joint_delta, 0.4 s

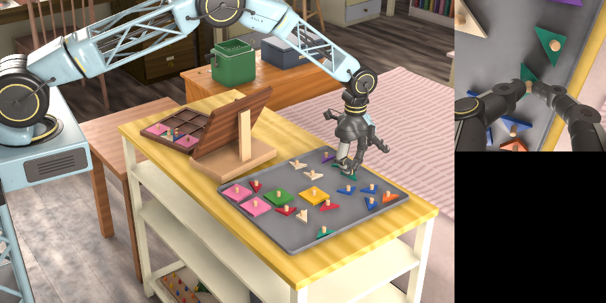R joints 11 66 3 65 -4 49 -25, 894 -148 40, 1 -1 -100, 95 30 1, 5, tips 0 -17 177, 30 126 156, 0 11 179, -30 126 156. Torso joints 574. Base. Camera -34 -1352 983, 35 79 -51, 90 -43 -4

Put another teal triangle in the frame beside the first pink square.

R491464501519501517509495t500507497i500502498m500489495r500502497 B500500500
